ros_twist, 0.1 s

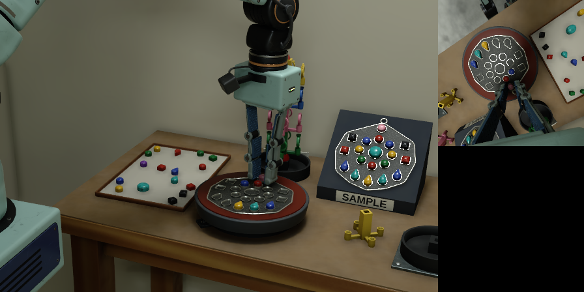R 544 -228 65, -1 0 -100, 31 95 0, 21. Base. Camera -563 -524 575, 88 30 -38, 33 -94 2

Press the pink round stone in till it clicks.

twist: {linear: {x: 0.000, y: 0.000, z: 0.004}, angular: {x: 0.00, y: 0.00, z: 0.00}}
gripper: {position: 0.028}
cmd_vel: {linear: {x: 0.000, y: 0.000}, angular: {z: 0.00}}
